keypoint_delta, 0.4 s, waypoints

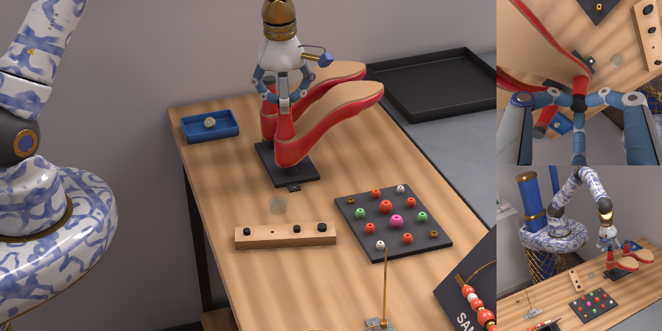R 20 690 1286, 0 100 5, -87 3 -50, 21, tips 0 -18 130, 15 9 130, -16 9 131. Camera 857, -4 54 84, 100 7 0

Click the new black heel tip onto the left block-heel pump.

R500522500487501493512500508t500523481i471483468m530483467
